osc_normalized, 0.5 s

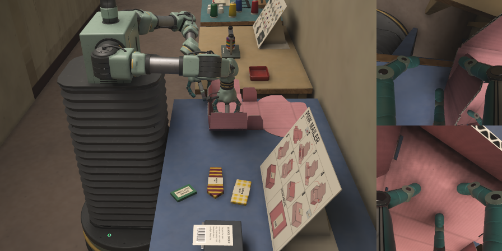R 484 23 15, 0 1 -100, -1 100 1, 68, tips 0 -43 144, 36 20 144, -36 21 144. L 368 209 27, 22 0 -98, 71 68 16, 74, tips 0 45 146, 39 -22 147, -39 -22 147. Base. Camera 433 -1546 980, -7 84 -54, 100 6 -4

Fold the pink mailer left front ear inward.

[0.000, 0.000, 0.000, 0.000, 0.000, 0.000, 0.03, 0.000, 0.000, 0.000, 0.006, 0.006, 0.002, -0.010, 0.002, 0.000, 0.137, -0.083, 0.068, 0.105, 0.068, -0.524, -0.04, 0.000, 0.000, 0.000, 0.000, 0.000, 0.000, 0.000, 0.000, 0.000, 0.000, 0.000, 0.000]
